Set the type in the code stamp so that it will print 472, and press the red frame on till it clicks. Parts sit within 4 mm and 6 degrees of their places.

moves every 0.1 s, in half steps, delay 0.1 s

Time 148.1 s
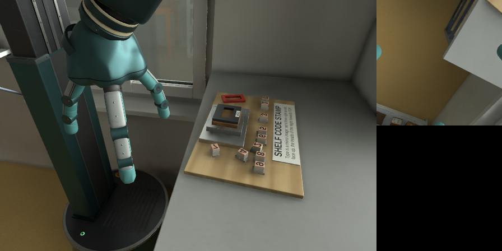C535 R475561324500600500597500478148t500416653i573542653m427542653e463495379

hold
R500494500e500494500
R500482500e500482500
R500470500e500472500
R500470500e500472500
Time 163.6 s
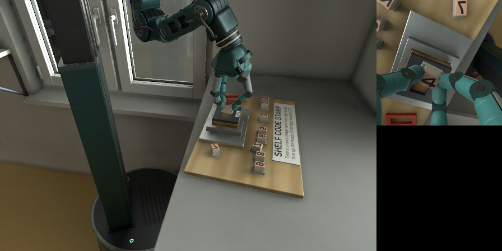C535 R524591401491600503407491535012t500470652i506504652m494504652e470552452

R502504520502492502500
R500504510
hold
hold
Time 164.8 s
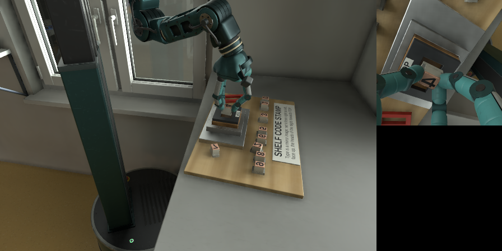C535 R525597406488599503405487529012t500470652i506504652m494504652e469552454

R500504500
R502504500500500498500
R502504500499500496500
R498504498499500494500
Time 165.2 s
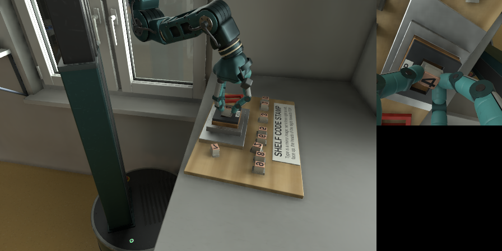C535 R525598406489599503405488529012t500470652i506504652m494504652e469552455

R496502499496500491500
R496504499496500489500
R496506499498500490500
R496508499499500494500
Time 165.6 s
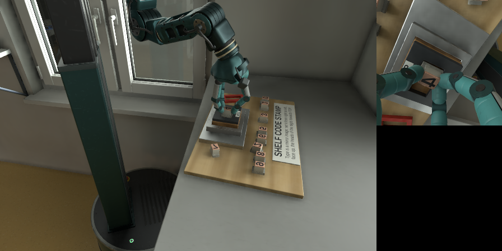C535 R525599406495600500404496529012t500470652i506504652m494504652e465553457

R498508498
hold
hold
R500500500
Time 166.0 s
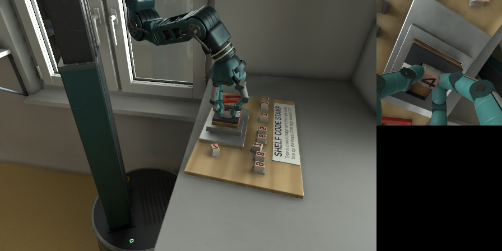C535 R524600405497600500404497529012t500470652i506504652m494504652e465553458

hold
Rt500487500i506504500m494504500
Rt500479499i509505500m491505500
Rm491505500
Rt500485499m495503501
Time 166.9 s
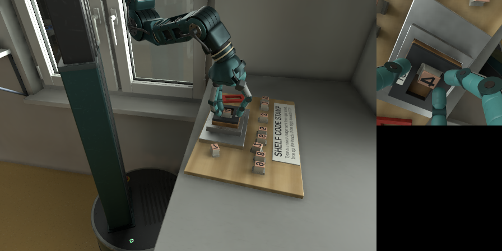C535 R524600405497600500404497529035t500454652i513508652m487508652e465553458

hold
Rt500501500
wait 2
R498494500
R498486500
R498478500
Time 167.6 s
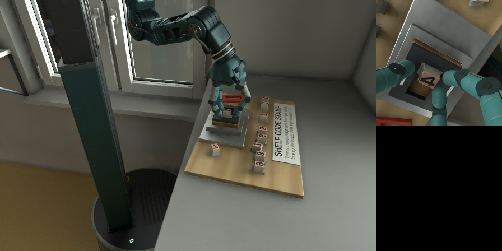C535 R524600405497600500404497529031t500457653i512507653m487507652e465553458

R499472496
R495472478500502498500
R490478455
R485494432500504498500
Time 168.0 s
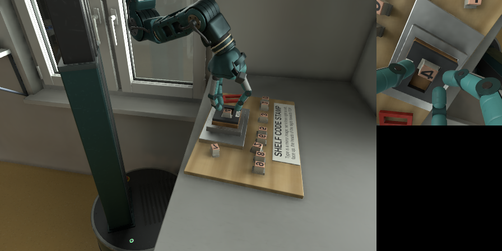C535 R524594404498600500404498529031t500457653i512507653m487507652e466553457

R484510417500504498500
R485520419500504498500
R488522433500504498500
R490522455
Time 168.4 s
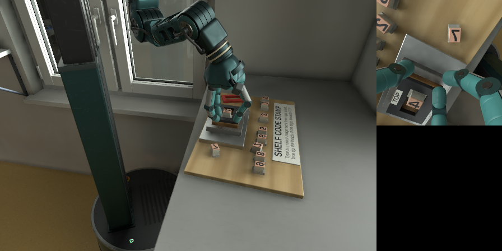C535 R520595388499600500405499532031t500457653i512507653m487507652e470551448

R494518473
R497512484
R498506492
R500504498
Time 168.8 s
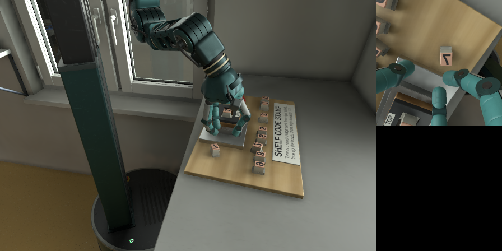C535 R519599380500600500406500533031t500457653i512507653m487507652e471550444

hold
hold
hold
Rt500519501m490506500
Rt500516502
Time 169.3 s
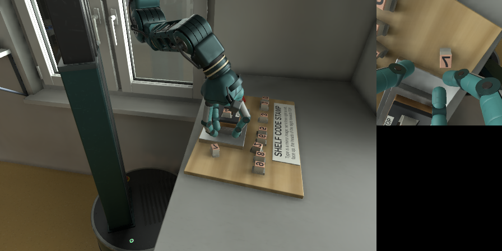C535 R519600380500600500406500533031t500457653i512507653m487507652e471550444

Rt500517502m489506500
Rt500516499m487507501
Rt500513498m486508500
Rm487507500
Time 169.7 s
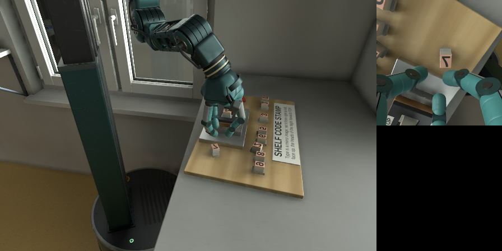C535 R519600380500600500406500533026t500480654i512507653m474515653e471550444

hold
hold
hold
hold
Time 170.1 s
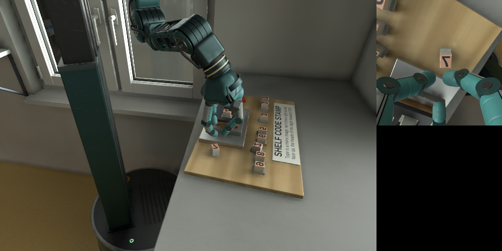C535 R519600380500600500406500533030t500486652i512507653m464521652e471550444

R497508486
R495516475
R496520470
R496520474
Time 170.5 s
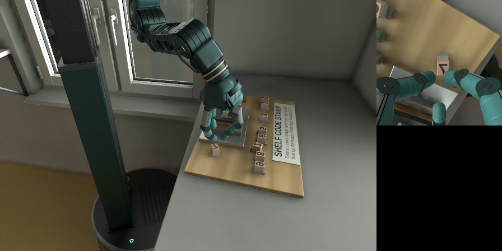C535 R518602377500600500406500533030t500486652i512507653m463521652e471550442

R497520478500502500500
R499520484
R499522494
R500522498
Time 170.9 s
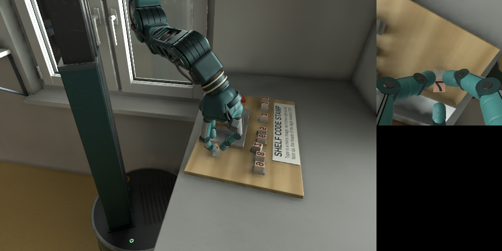C535 R518607373500600500406500534030t500486652i512507653m463521652e472549438

R500518500
R500514500
R500512500
R500508500
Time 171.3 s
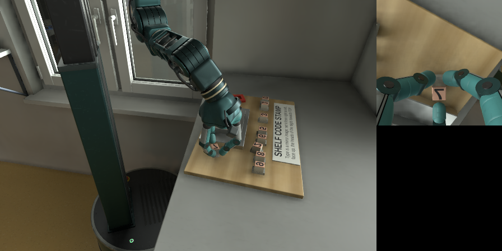C535 R518610373500600500406500534030t500486652i512507653m463521652e472549438

hold
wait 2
Rt500510498i492495497m513492500
hold
hold
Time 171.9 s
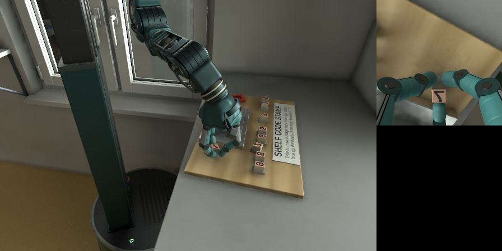C535 R518611372500600500406500534021t500490652i509505652m468518653e472549438

Rm506496500
Rm509495499
Rt500504498m513493497
Rt500506497m516491495
Rt500509495i494497498m518490493
Rt500511493i491495496m519489492
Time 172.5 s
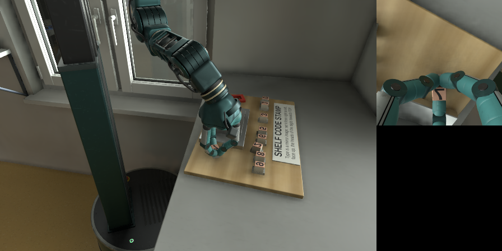C535 R518611373500600500406500534014t500493652i508504651m474515654e472549438

Rt500512492i488493494
Rt500513492i486492492
hold
Rt500503499i497498498m503498498
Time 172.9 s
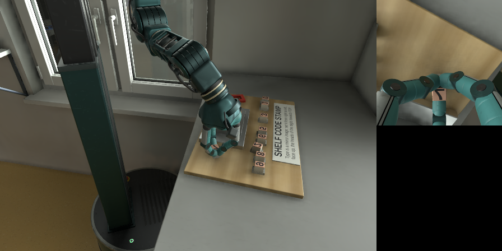C535 R518611373500600500406500534013t500493651i506504652m474515654e472549438

R500494500t500504499m505497497
R500486500t500506498m508495495
R500476500t500505498i497498498m511494494
R500468502500498498500t500506497m514492494
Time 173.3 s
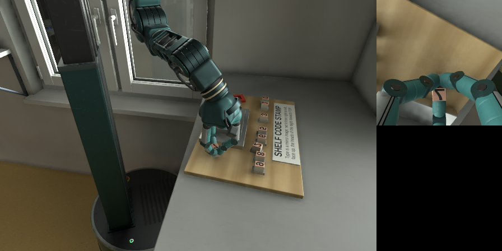C535 R518610373500600500406500534014t500493652i507504652m473516653e472549438

R502466508500490498500t500507496m517490494
R505468513498480500500t500509494
R509466521498470500500t500510493m516491495
R513464530498464500500t500511493i494497497m516491496
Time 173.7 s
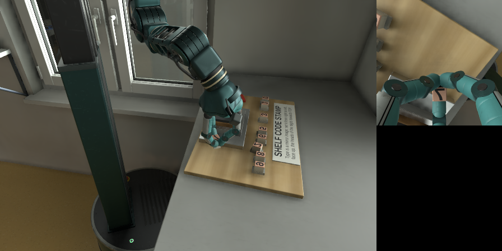C535 R518603374500600499404501527014t500493651i508504652m474515652e472549438

R514464538498462500500t500512493i496498497
R516468544498462500500
R516474546498462498500
R518478547500464498500
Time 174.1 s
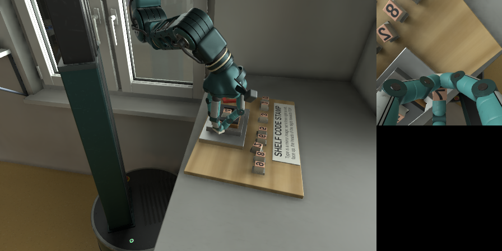C535 R521595381501600497400501499013t500494650i508504651m473515654e472549440

R519480549500464498500
R519482551498462498500
R518484553498462498500
R518486553500464498500
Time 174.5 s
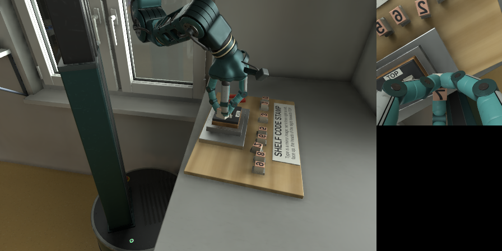C535 R525591392503600495404502472013t500494650i508505651m473515654e472550444

R520492553500464498500
R519498549500462498500
R517504541500466498500
R513510534500472498500
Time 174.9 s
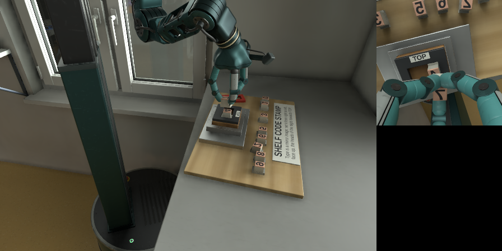C535 R529589403506600495415502447013t500494650i508505651m473515654e473551447

R509514525500480500500
R507514515500486500500
R504510507502492500500
R503504503
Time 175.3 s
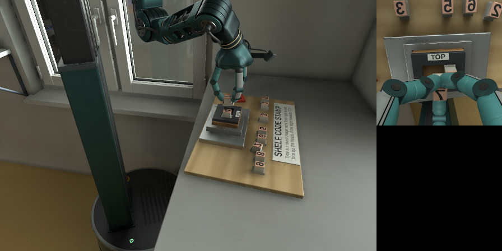C535 R532592409507600496425502434013t500494650i508505651m473515654e473551448

R500502502500498500500
hold
R500500500
hold
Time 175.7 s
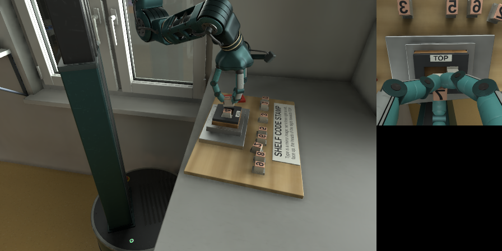C535 R532592409507600496427503432013t500494650i508505651m473515654e473551448

hold
R502500502501500506500
R502504502503498514500
R504512499503498512500
R502522500501500506500
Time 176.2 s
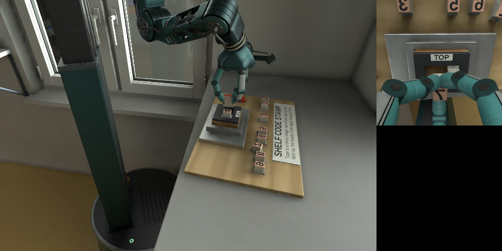C535 R532593409502600497427499431013t500494650i508505651m473515654e475550447

R500522500
R498516500
R498510500
R500508500
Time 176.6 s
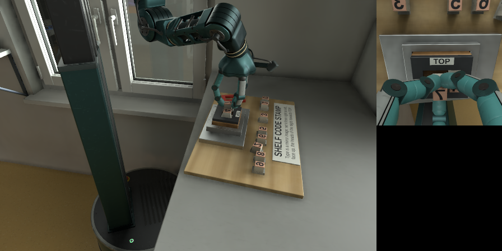C535 R532597409500600498427499431013t500494650i508505651m473515654e475550446

R500506498
R500504498
R500504500500500502500
R498504500501500504500
